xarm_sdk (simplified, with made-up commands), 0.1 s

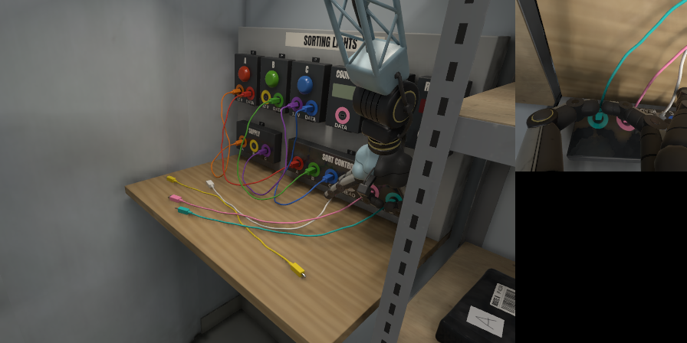R 894 -197 76, 37 6 -93, -16 99 0, 2, tips 0 -15 157, 30 124 158, 0 10 159, -30 123 159. Camera 255 -535 447, 57 71 -40, 79 -62 3
arm.set_servo_cartesian([893.5, -196.9, 75.9, 180.0, 21.8, -171.1])
arm.set_gripper_position(11)
arm.move_thumb(0.0, -14.7, 156.9)
arm.move_index(30.3, 123.5, 157.6)
arm.move_middle(0.0, 10.5, 158.5)
arm.move_ring(-30.3, 122.6, 158.9)

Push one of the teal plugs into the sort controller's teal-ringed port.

arm.set_servo_cartesian([899.7, -195.8, 75.6, 180.0, 21.8, -171.1])
arm.set_gripper_position(0)
arm.move_thumb(0.0, -7.6, 153.4)
arm.move_index(30.3, 118.5, 162.1)
arm.move_middle(0.0, -1.2, 152.9)
arm.move_ring(-30.3, 119.1, 161.9)
